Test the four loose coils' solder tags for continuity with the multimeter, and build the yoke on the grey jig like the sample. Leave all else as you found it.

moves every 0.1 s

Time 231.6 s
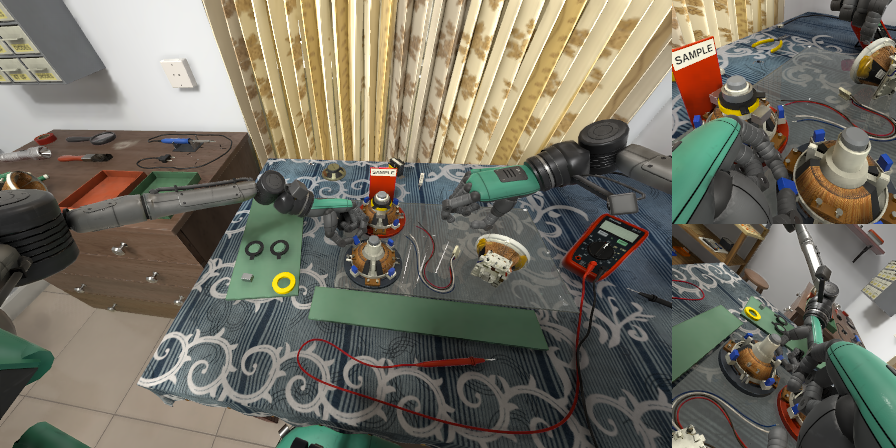C547 R549594333465594501406465502022t517521606i517573608m506544574r490540566l478539559e605549255 L502615340543577453424504436001t518466606i519444608m507457570r490460562l479461556e400553298 E518536

Lm500500497r500500497l500500498
Lm500500497r500500497l500500498
hold
Lm500500497r500499498l500499498
L500499499502500501500
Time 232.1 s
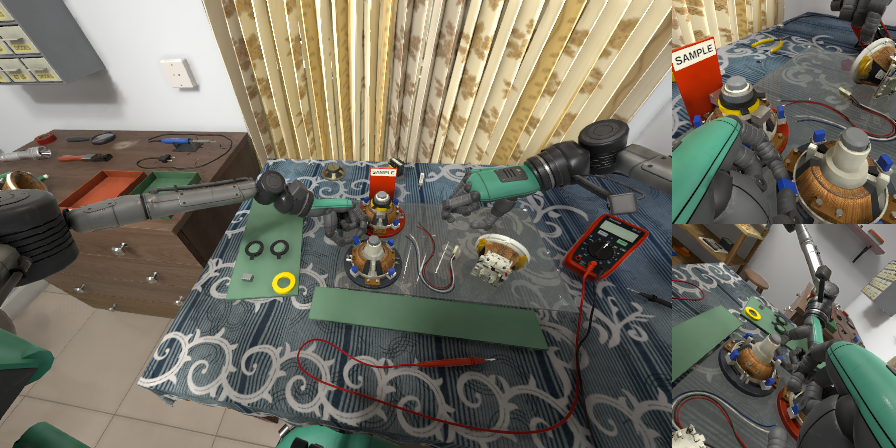C547 R549594333465594501406465502022t517521606i517573608m506544574r490540566l478539559e605549255 L502615340543577453424504436001t518466606i519444608m507457565r491460558l479460553e400553298 E518536

L500498499505500504500
L500498499509500507500t501491495m500499499r499499499l500499499
L501498499510500508500
L501498499511500508500
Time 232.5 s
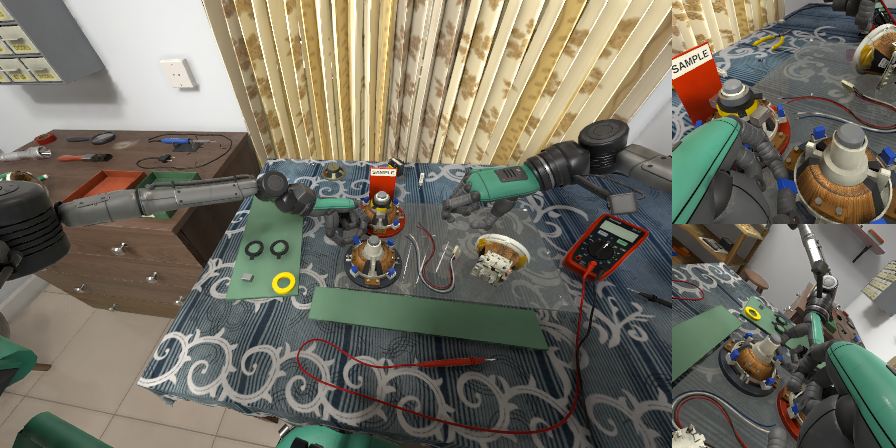C547 R549594333465594501406465502022t517521606i517573608m506544574r490540566l478539559e605549255 L502615340537584461423504436001t518466606i519444608m507456563r490458557l478459552e400550298 E518536

L501498498511500508500m500499499r500499499l500499499
L501498498511500508500e501483504
L501498498510500509500
L501499498510500509500
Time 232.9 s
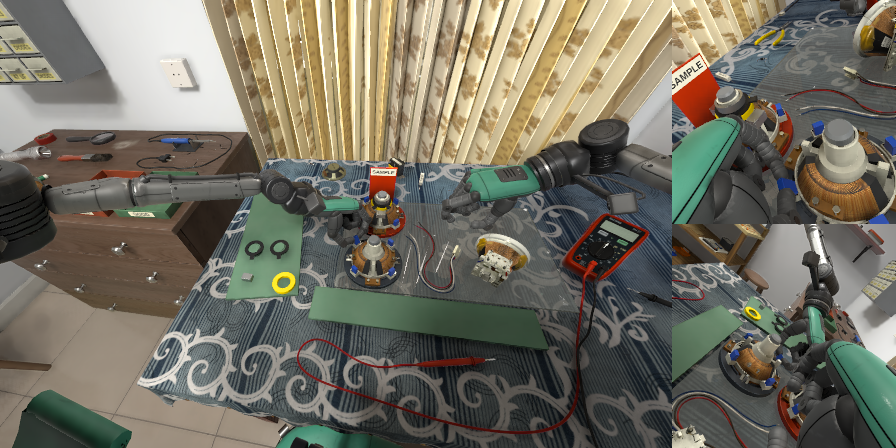C547 R549594333465594500406465502022t517521606i517573608m506544574r490540566l478539559e605549255 L502614340527593474423505437002t518466606i519444608m507455563r490458556l478458551e400543300 E518536

L501499498511500508500
L501499498511500508500
L501500498511500509500
L502500498510500508500
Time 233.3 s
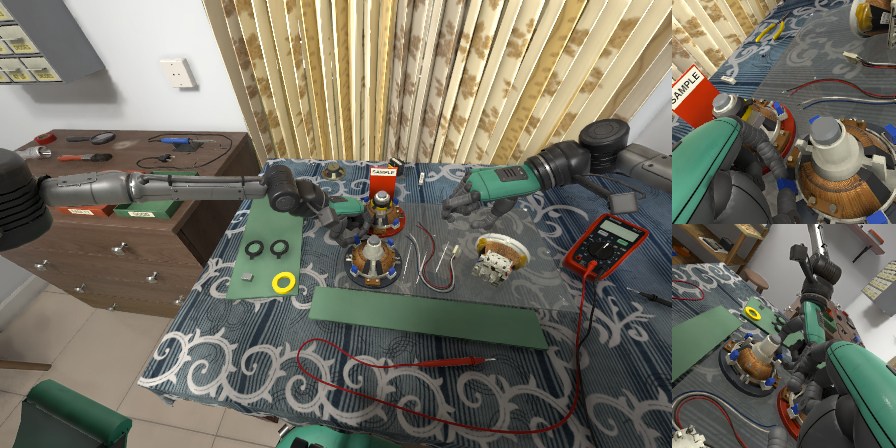C547 R549594333465594501406465502022t517521606i517573608m506544574r490540566l478539559e606549255 L502614340516598488422505437002t518466606i519443608m507455563r490458556l478458551e401541301 E518536

L502500498510500508500
L501500498507500506500
L500501499504500503500
hold
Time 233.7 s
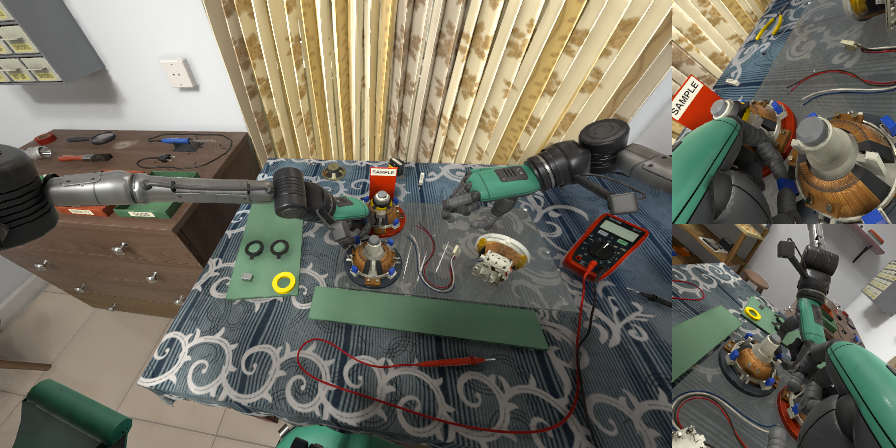C547 R549594333465594501406465502022t517521606i517573608m506544574r490540566l478539559e605549255 L502614340508600498422505438002t518466606i519443608m507455563r490458556l478458551e402541301 E518536

L500501500
hold
hold
L500500500
L499499500
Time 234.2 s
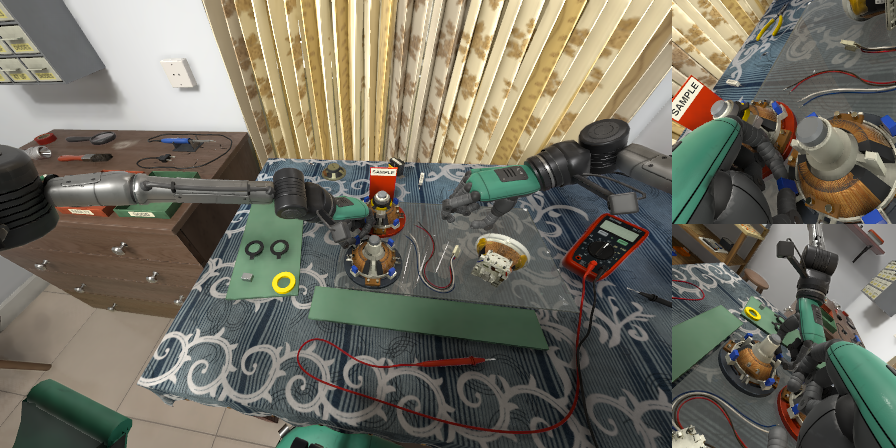C547 R549594333465594501406465502022t517521606i517573608m506544574r490540566l478539559e606549255 L502614340508600499422506438002t518466606i519443608m507455563r490458556l478458551e402541301 E518536

L499499501
L499500501
L499501501502500501500
L500502500503500502500
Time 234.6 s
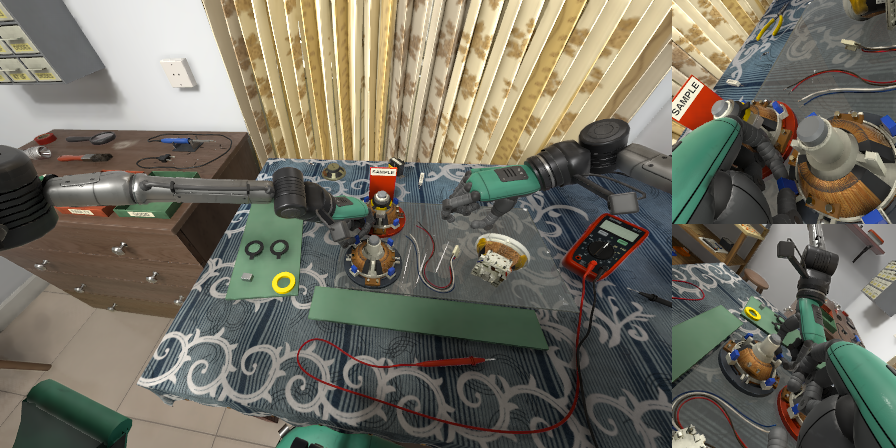C547 R549594333465594501406465502022t517521606i517573608m506544574r490540566l478539559e605549255 L502614340508600499422506438002t518466606i519444608m507455563r490458556l478458551e402541301 E518536

L501502499504500503500
L501503498503500504500
L501503498502500503500
hold
